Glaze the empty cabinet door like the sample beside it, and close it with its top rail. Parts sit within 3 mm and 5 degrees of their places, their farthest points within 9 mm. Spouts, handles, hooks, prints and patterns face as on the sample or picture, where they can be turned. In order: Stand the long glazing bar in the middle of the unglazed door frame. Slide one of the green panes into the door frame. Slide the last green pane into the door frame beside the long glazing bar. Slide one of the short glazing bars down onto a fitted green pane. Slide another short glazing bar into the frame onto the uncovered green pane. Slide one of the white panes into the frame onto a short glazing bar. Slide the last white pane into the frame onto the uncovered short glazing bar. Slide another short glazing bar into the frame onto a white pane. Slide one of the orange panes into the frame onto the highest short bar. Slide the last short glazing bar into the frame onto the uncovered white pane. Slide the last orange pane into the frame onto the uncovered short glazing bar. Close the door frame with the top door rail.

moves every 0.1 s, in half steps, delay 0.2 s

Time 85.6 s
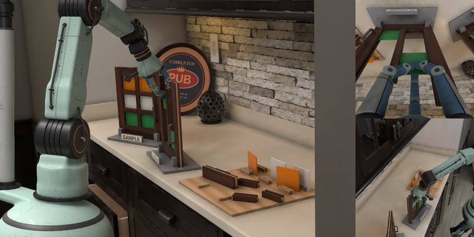C512 R483591770542590513521477595003t500491646i508502646m489506648e429509685

R502584499
R500584498
R500580498
R500572500m510494495
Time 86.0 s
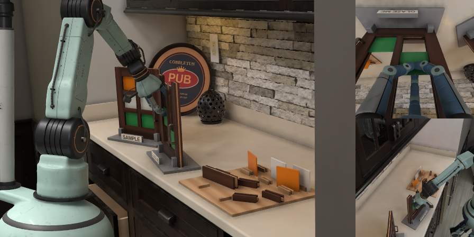C512 R483608771546588515519474595003t500491646i508502646m489506648e430511688

R500554500
R500534500
R500514498
R500504498
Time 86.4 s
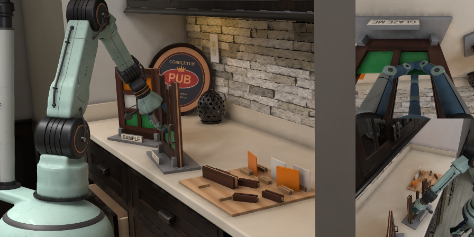C512 R483622771545588515519474595003t500491646i507502646m489506649e432514695

Rt500500499i498501498m507496496
Rt500494500i504504500m501500498
Rt500491500i508506500m496502498
Rt500492501i508507501m496502498
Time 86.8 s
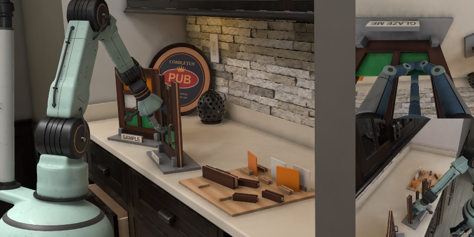C512 R483623771546588515519474595004t500491646i508503646m489507648e433515696

Rm496502499
Ri502502501
hold
hold
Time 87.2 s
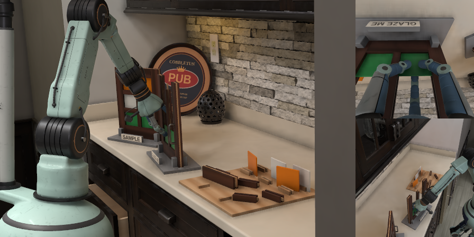C512 R483623771546588515519474595019t500483647i515509647m485509646e433515696

hold
R498478500m501500500
R492458498
R469460491
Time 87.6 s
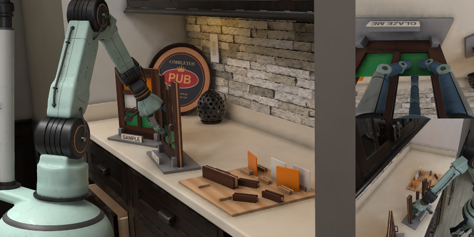C512 R483623771546588515519474595020t500482647i515509647m484509647e433515696

R446474485
R428484481
R425492478
R450496486
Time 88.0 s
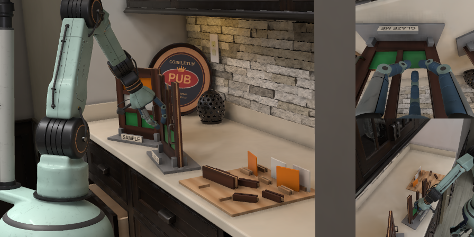C512 R474615768546588515519474595020t500482647i515509647m485509647e429511690

hold
hold
hold
hold
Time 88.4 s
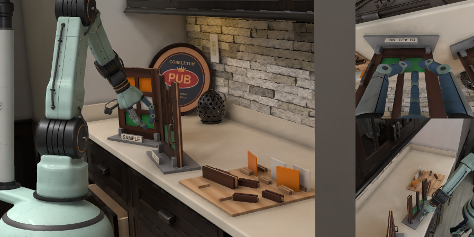C512 R466614766546588515519474594020t500482647i515509647m485509647e426509686

hold
hold
R516462502496500507500t500494500i505503500m495502500
R531422501494500515500t500487500i511506500m489506500
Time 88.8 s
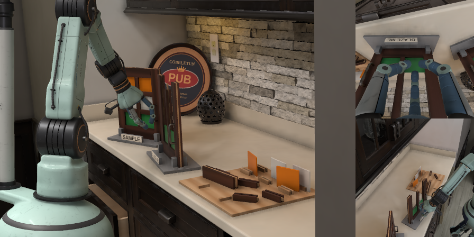C512 R466614766546588515519474595020t500482647i515509647m485509647e426509687

R537402498494502519500
R537400498494500519500
R536400502494500519500
R534400502492500519500
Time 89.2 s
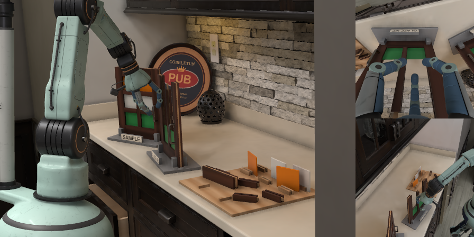C512 R472598766536593511522480595041t500471647i525514647m476514647e427508682

R533406499492500519500
R533418499494500517500
R533454501495500511500
R532496503496500507500
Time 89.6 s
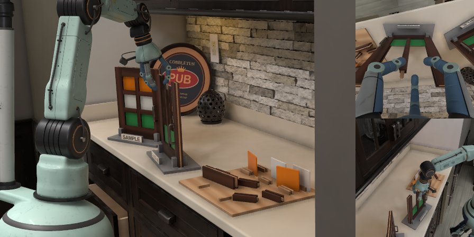C512 R479577765522597507524488596045t500469647i526515647m474515647e429508682

R522530503
R510550500
R502546500
R503532503
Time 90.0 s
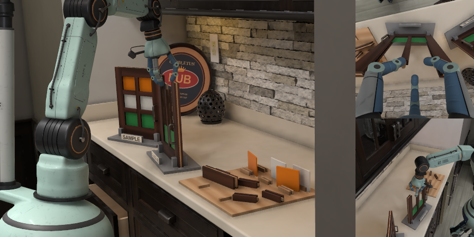C512 R484577766517599505524491597045t500469647i526515647m474515647e433510686

R507516504
R510504502
R510500502
R508500502
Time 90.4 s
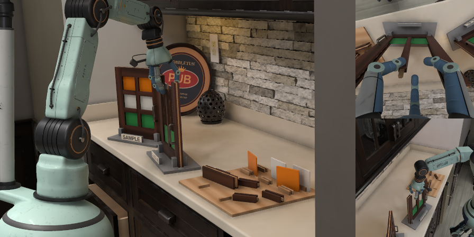C512 R485583766517598505524491597045t500469647i526515647m474515647e434511687

R502498500
R496494499
R493480496
R493462496
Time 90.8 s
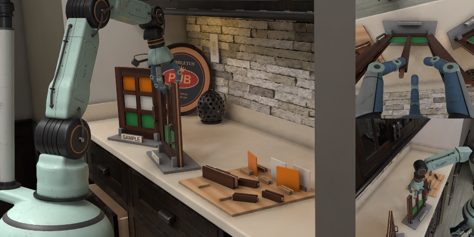C512 R486583766517598505525491597045t500469647i526515647m474515647e434511688

R496442499
R498434500
R500456500
hold
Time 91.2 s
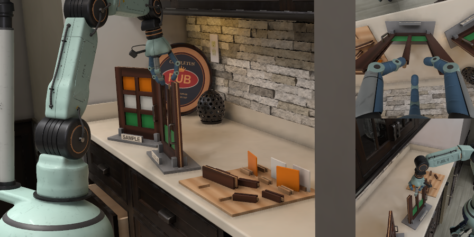C512 R485573766517598505525491597045t500469647i526515647m474515647e433511686

hold
hold
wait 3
R505524477
R512550458500502500500
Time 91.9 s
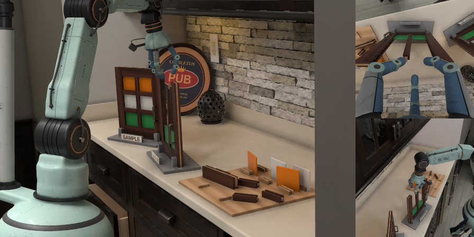C512 R485570766517598505525491597045t500469647i526515647m474515647e433511686

R508560465
R501558488
R496544499
R494530501
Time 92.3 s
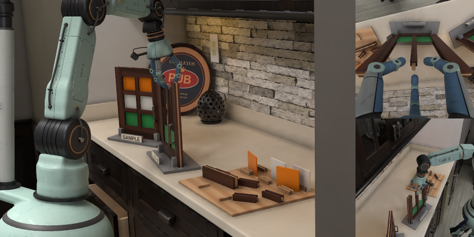C512 R486578760517598505525491596045t500469647i526515647m474515647e432509683

R492514498
R493502496
R494500499
R498496500
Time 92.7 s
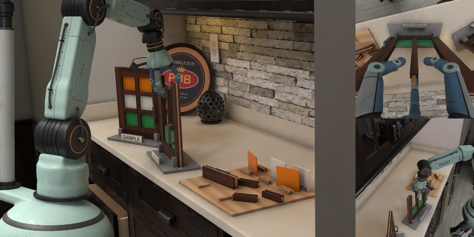C512 R485586760517598505525491596045t500469647i526515647m474515647e432509683

R502480500
R506462501
R504442501
R502434500
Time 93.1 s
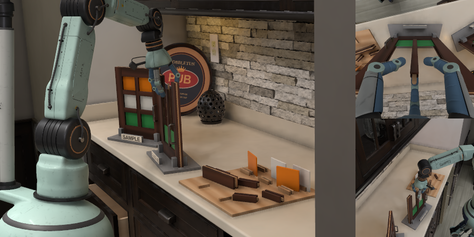C512 R485584759517598505525491596045t500469647i526515647m474515647e432509682

R500454500
hold
hold
hold
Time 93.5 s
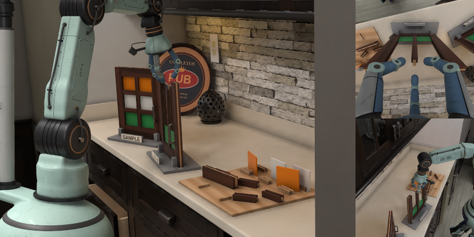C512 R485572759517598505525491596045t500469647i526515647m474515647e431509681

hold
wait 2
R496490462498490501500t500501500i499500500m501499500
R497480423498478501500
R512470404498474501500
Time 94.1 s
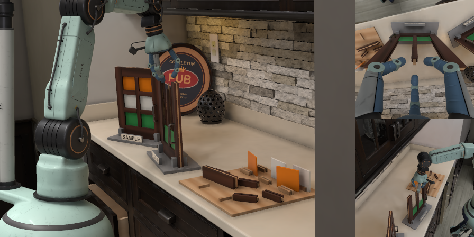C512 R485572759517598505525491596045t500469647i526515647m474515647e431509681

R532468407497474503500
R550470411497474503500
R559476415495472503500
R563482414496472501500
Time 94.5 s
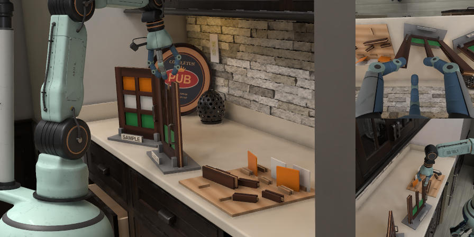C512 R488566741515599506508493599043t500470647i526515647m475515647e425505670

R567488417496474501500
R569496417496474501500
R570506420496472501500
R572514420496472501500
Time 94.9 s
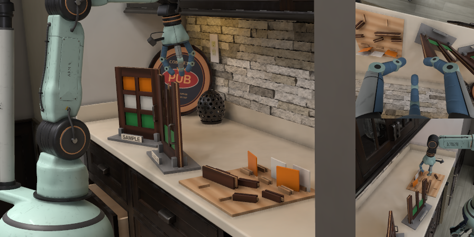C512 R501562722512599507487495599043t500470647i525515647m475515647e424505667

R572522422496472501500
R569530424496472501500
R567536425496474501500
R565542425496474501500
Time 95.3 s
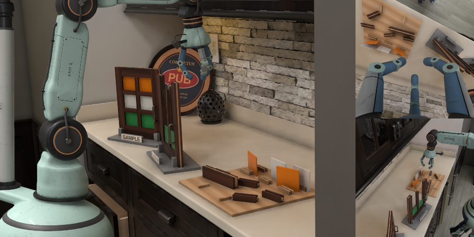C512 R516565705509599506467497594043t500470647i525515647m475515647e431506668

R564550427496472501500
R561556432496472501500
R557560433496472501500
R554564435498474501500
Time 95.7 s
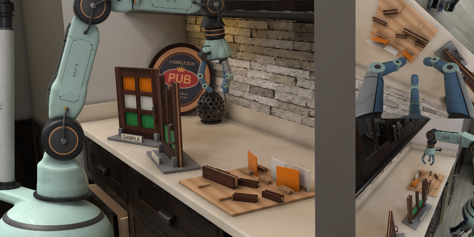C512 R530574688506600505448498586043t500470647i525515647m475515647e442508668

R552568436498474500500
R549570440496472499500
R547574439496472501500
R546578443496474501500
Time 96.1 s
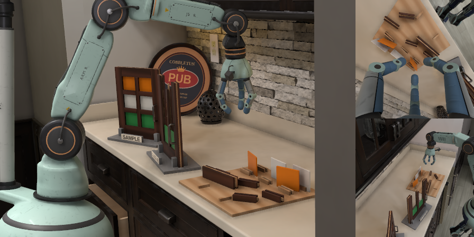C512 R542588674503600505432499573043t500470647i525515647m475515647e454513666

R544580444496474501500
R538574449496474499500
R533568454498476500500
R525556465498482500500
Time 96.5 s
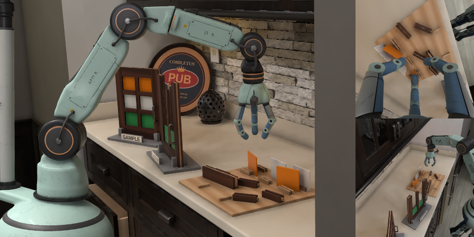C512 R552604661501600502418499558043t500470647i525515647m475515647e468521663

R519546472498486500500
R518542475498486500500
R518538477498488500500
R509526486
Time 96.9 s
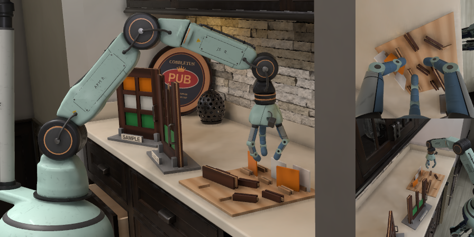C512 R558617653500600501411500545043t500470647i525515647m475515647e476527659

R503508497500498500500
hold
hold
R500500500
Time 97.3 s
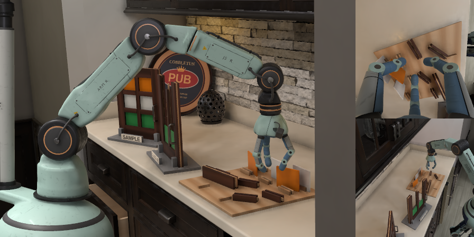C512 R561623650500600500408500540043t500470647i525515647m475515647e480530658

hold
hold
R500536500
R500574498
R500582498
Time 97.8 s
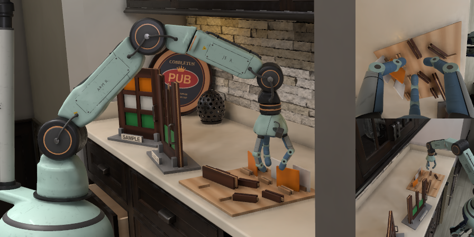C512 R561623650500600500408500540043t500470647i525515647m475515647e479530658

R500572498
R498556500
R500538500
R500520500
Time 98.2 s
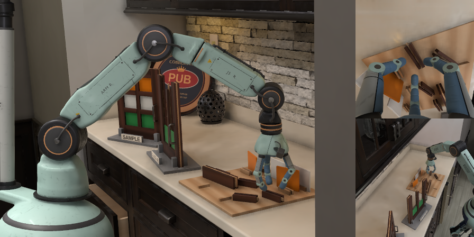C512 R561639649500600500408500540043t500470647i525515647m475515647e485535658

R500506500
hold
Rt500506500i494496500m505497500
Rt500512500i490494500m510494500
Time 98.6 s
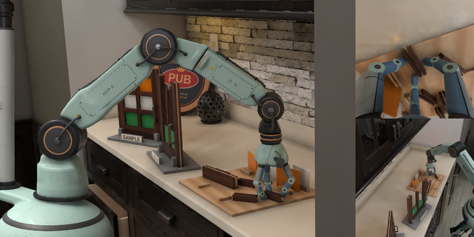C512 R561644649500600500408500540043t500470647i525515647m475515647e486537658

Rt500502499i496498499m503499499
Rt500506498i492495497m508496497
Rt500509496i488493494m511494495
Ri488493495m512493496
